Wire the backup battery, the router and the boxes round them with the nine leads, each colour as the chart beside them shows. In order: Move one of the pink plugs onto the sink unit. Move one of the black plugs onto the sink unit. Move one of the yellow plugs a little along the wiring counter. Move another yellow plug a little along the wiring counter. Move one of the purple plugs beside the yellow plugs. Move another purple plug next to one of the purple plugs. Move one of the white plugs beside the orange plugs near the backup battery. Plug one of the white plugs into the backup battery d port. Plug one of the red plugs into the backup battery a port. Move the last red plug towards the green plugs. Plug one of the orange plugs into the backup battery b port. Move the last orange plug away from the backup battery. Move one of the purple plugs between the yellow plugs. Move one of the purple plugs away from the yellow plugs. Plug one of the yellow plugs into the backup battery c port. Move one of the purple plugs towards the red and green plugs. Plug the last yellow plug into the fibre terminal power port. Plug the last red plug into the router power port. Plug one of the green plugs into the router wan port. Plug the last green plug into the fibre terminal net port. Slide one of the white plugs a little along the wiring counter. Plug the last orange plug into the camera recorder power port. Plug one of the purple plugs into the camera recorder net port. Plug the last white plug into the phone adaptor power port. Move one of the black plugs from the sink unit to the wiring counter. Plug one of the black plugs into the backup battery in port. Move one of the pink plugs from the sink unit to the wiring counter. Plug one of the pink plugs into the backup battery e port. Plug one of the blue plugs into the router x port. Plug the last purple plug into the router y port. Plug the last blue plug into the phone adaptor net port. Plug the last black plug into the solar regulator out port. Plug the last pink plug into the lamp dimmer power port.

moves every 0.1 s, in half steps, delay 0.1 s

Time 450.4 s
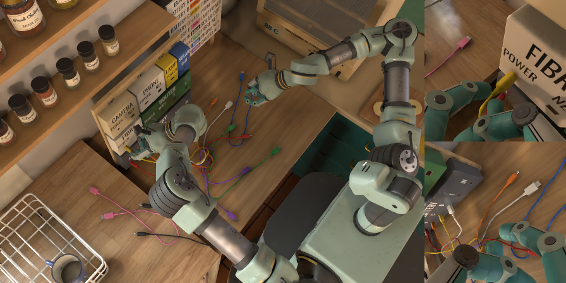C564 R533788436440577522572564474021t500528600i512507647m488507647e633728445 L448789385427568494456459580019t500472601i512493646m490494646e483718323

R484506474500550500500t500501502 L523430418521516488500t500500498
R482508473503552500500t500501502 L511430389528520484500m499499500
R484510474503552500500e393478491 L502434368532524479500
R484512474503552500500t500499498e389478486 L497438359533526477500
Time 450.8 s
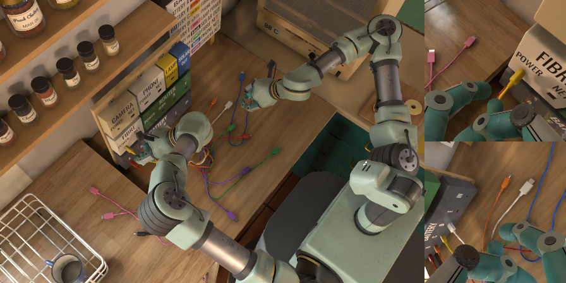C564 R531790433448577537562564455021t500528602i512507647m488507647e618725445 L452779373431572509460452578020t500472600i512493646m489494646e475709300

R486512478500552500500e392480481 L493444355533528475500
R488514479500552500500t500499498 L492448353533528475500t500500501
R487516482500552500500 L489450353532528473500
R487518482500550500500 L489452353529528473500t500500502
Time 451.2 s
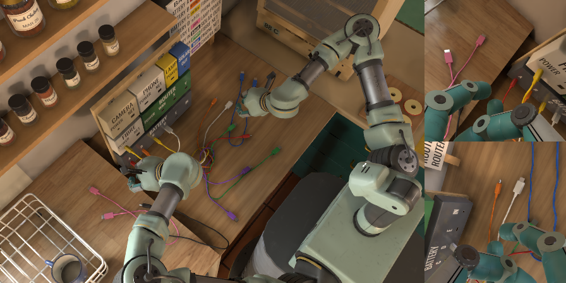C564 R529792430460577551547564440020t500528600i512507647m488507647e601722441 L451770351444577532464443574021t500472600i512493646m489493646e470714259

R487518482500552500500t500500501 L487452357528528471500t500500502
R487518482500552500500 L488454364525528471500
R489518483500552500500t500501502 L490460386522524474500t500500498
R490520485500552500500t500501502 L493468414517518480500t500501497
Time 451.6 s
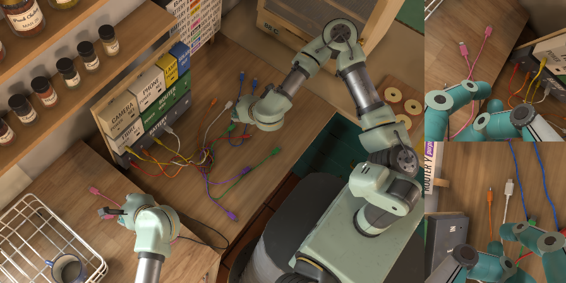C564 R527795427476577560528564429021t500528601i512507647m488507647e586722436 L449763329463577551466437570021t500472602i512493646m489493646e477727227

R491520486500550500500 L498478444511512488500
R493520488500550500500t500500498 L501486473
R493520488500550500500t500499497
R491520489500552500500t500499498 Lt500500501
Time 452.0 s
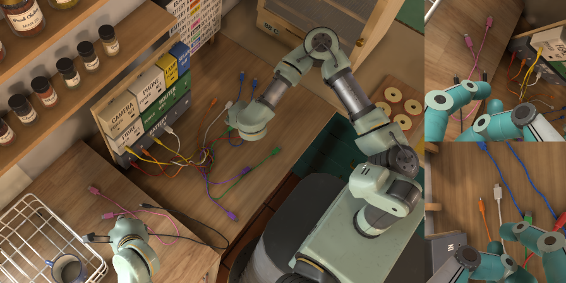C564 R525799425494577564507564424021t500528601i512507647m488507647e575725431 L448760320472576558467435568020t500473599i512493646m489493646e481732219

R493522488500552500500 Lt500499502
R493522488500552500500 Lt500499502
R494522490500550500500t500500501 Lt500499502
R495522491500550500500
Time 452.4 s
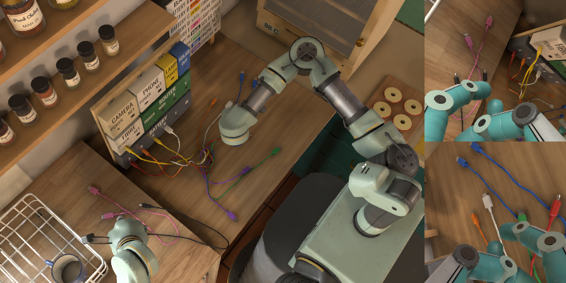C564 R524802423513577563485564425021t500528600i512507647m488507647e567730426 L448760320472576558467435569021t500472601i512493646m489493646e481732219

R495522491500550500500t500501502 Lt500500498
R496524493500552500500 Lt500501498
R496524493500552500500
R496524493500552500500t500500498
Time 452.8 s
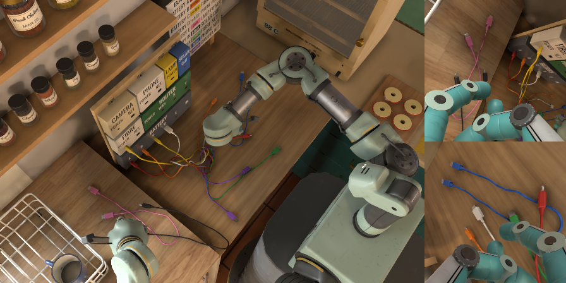C564 R523806422530577557465564432021t500528602i512507647m488507647e561735422 L448760320472576558467435569020t500472600i512493646m489493646e481732219

R498524494500550500500t500499498
R498524494500550500500t500499498e470528473 Lt500500501
R499524496500550500500e473524473
R499524496501550502500 Lt500499502
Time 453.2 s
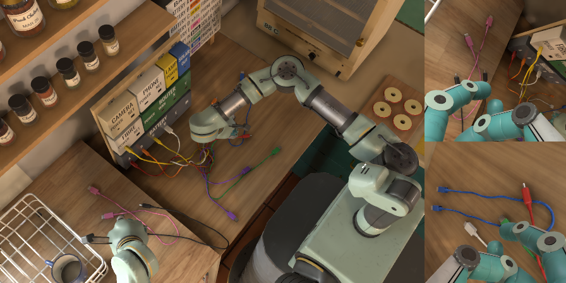C564 R523811420545576546447565445021t500528600i512507647m488507647e557739418 L448760320472576558467435569020t500472600i512493646m489493646e481732219

R500524497501552502500t500500501 Lt500499502
R502524499501552502500
R503526500500552500500t500501502 Lt500500498
R503526500498550501500 Lt500501497
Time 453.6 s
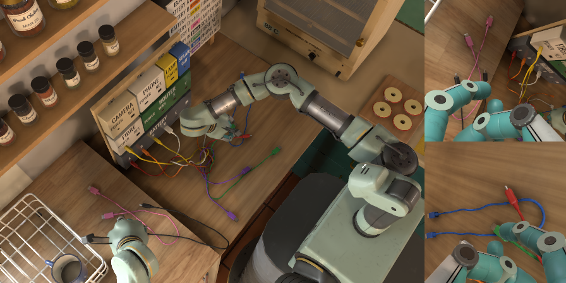C564 R523815419556576532434565462021t500528601i512507647m488507647e554744416 L448760320472576558467435569021t500472602i512493646m489493646e481732219

R504526499498550501500 Lt500501498
R504524499500548500500t500500498
R506520500500542500500t500499498
R506514500500532500500 Lt500500501
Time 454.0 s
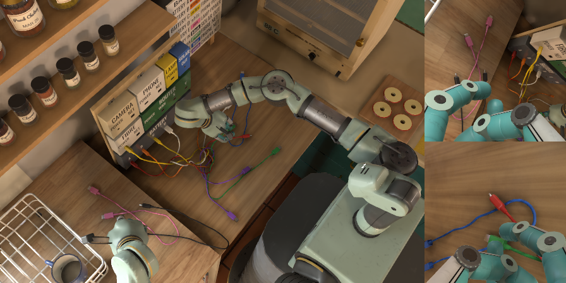C564 R523819419563576515426565482021t500529601i512507647m488507647e553750414 L448760320472576558467435569020t500472600i512493646m489493646e481732219

R504508502501522502500
Lt500499501
R504500499t500500501 Lt500499502
hold
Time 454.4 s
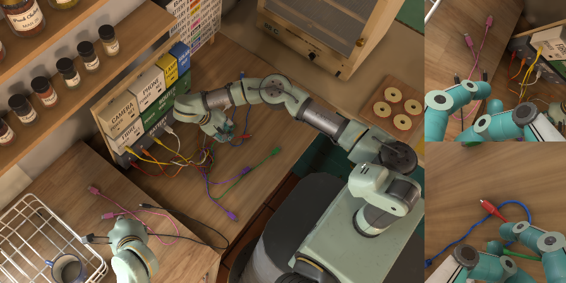C564 R523821419564576508424564491021t500528600i512507647m488507647e553752414 L448760320472576558467435569020t500472601i512493646m489493646e481732219

Rt500501502 Lt500500499
Lt500501497
Lt500501498
Rt500500498
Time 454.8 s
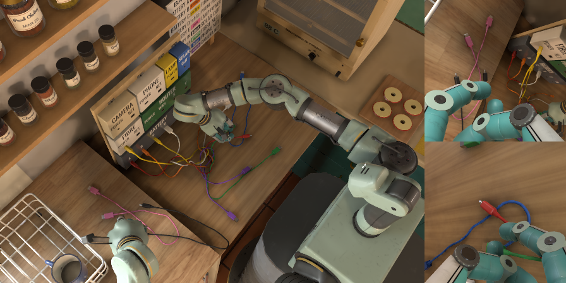C564 R523821419564577508424564491021t500528602i512507647m488507647e553752414 L448760320472576558467435569020t500472600i512493646m489493646e481732219

R507498502t500499498 L504496502
R508498504 L505496503t500500501
hold
Lt500499501
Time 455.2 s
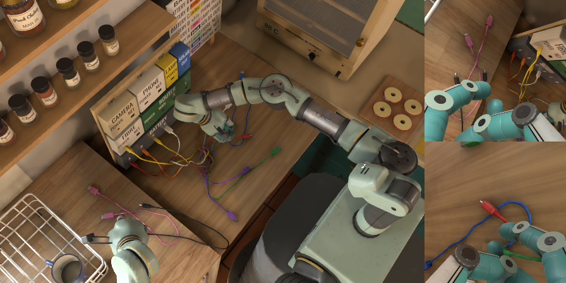C564 R524821419564576508424564491021t500528600i512507647m488507647e553752415 L449760320472576558467435569020t500472601i512493646m489493646e481732219

Rt500500501 Lt500499502
hold
Rt500501502 Lt500501498
hold
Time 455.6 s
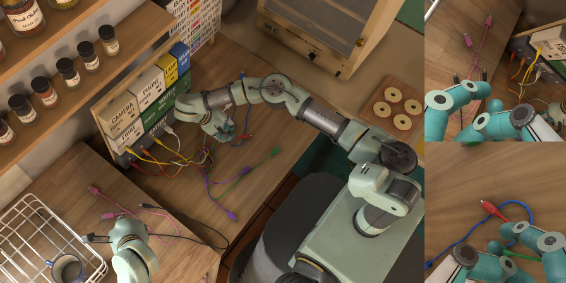C564 R524821419564577508424564491021t500528601i512507647m488507647e553752415 L449760320472576558467435569021t500471602i512493646m489493646e481732220

R513504500500502500500 Lt500501498
R523510499498504501500t500500498
R536522499498508501500
R546530498500510503500t500499498 Lt500500501
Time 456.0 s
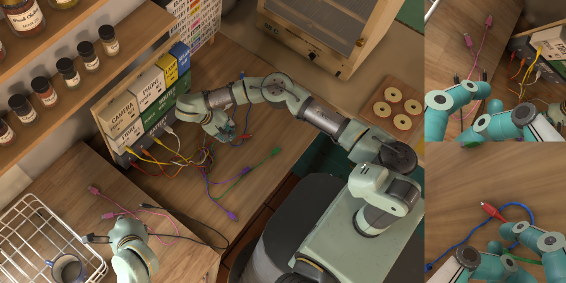C564 R526823419564577506424564492021t500528601i512507647m488507647e555753417 L449760320472576558467435569020t500472600i512493646m489493646e481732220

R544536500500510503500
R536536499500508503500 Lt500499502
R524530498t500500501 Lt500499502
R514522498
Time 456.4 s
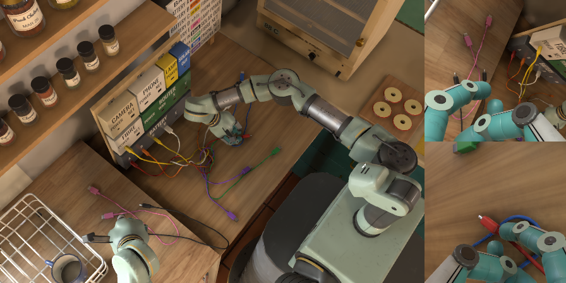C564 R532829419563577503423563496021t500528600i512507647m488507647e561758422 L449759320472576558467435569021t500472602i512493646m489493646e481732220

R510512499t500501502 Lt500500498
Lt500501497
Rm500502500 Lt500501498
Rt500499499i501502501m499503501
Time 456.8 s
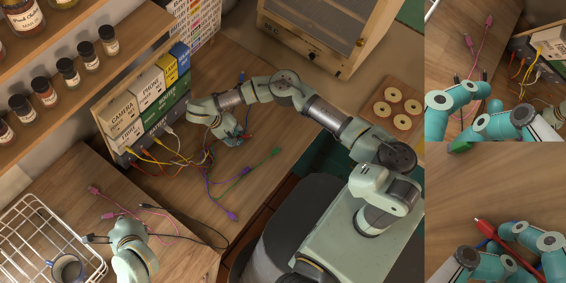C564 R532830419563578503423563496020t500529602i511506646m489506646e561759422 L448760320472576558467435569020t500472600i512493646m489493646e481732219

Rt500499497i501503501m499504501
Rt500499498i501504502m498505502 Lt500500501
Ri487494494m513495494
Ri486494493m514494493 Lt500499501
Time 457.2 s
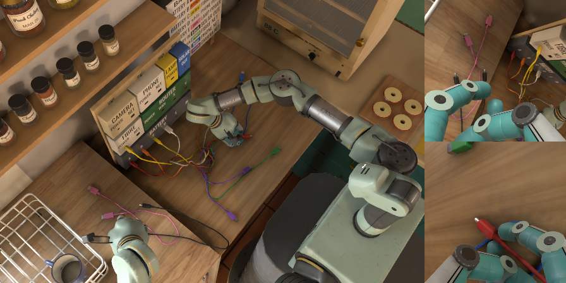C564 R532830419563578503422563496018t500528600i510506646m490506646e561759422 L449760320472576558467435569020t500472601i512493646m489493646e481732220

Rt500500501m512494494 Lt500499502
Ri489498494m510497495
Rt500501502 Lt500501498
Rt500501502
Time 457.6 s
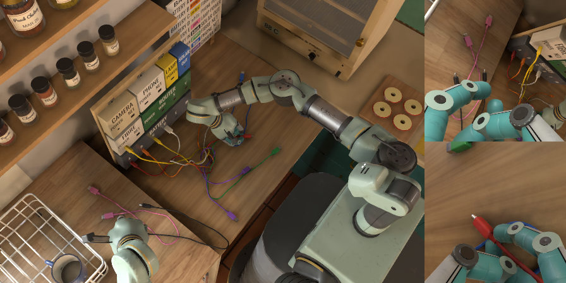C564 R532831419563577503423563496014t500528601i508502645m492503645e561759422 L449760320472576558467435569021t500472602i512493646m489493646e481732220

Lt500501498
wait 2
Lt500500501
hold
Lt500499502
Lt500499502
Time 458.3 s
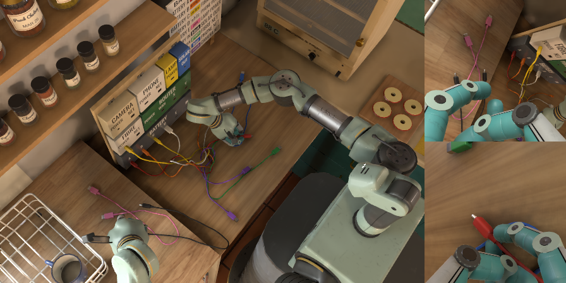C564 R532831419563578503423563496015t500529602i508502645m492503645e561759422 L449760320472576558467435569020t500472601i512493646m489493646e481732220

hold
Lt500500498
R504492499 Lt500501497
R504482499 Lt500501498
R506468500500498500500
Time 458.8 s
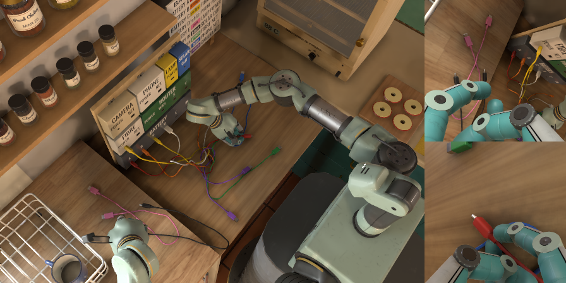C564 R532830419563577503423563496014t500529602i508502645m492503645e561758422 L449760320472576558467435569020t500472600i512493646m489493646e481732220

R504458499500494500500
R500456500500484500500 Lt500500501
R492458499502472499500
R484462500500464497500 Lt500499501
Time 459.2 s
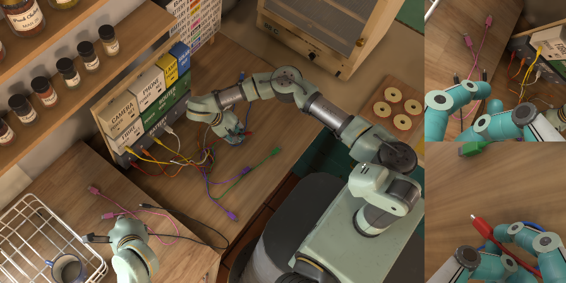C564 R532824419563578506423563493015t500529602i508502645m492503645e561753423 L449760320472576558467435569020t500472600i512493646m489493646e481732219

R480464498500458497500 Lt500499502
R479466500500456497500
R479468500502454499500 Lt500501498
R484472500500460500500
